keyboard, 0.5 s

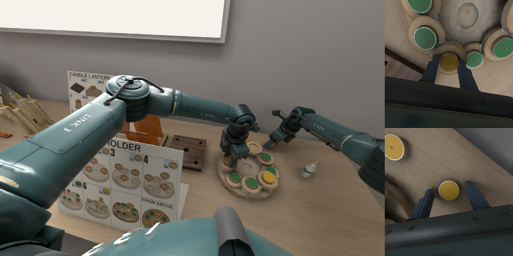R 384 531 473, -14 97 20, 83 0 56, 62. L 143 465 328, 0 100 0, 23 0 -97, 36. Base. Head 12 42. Camera 551, 0 67 74, 100 0 0

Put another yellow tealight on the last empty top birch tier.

R> x37 L> x11
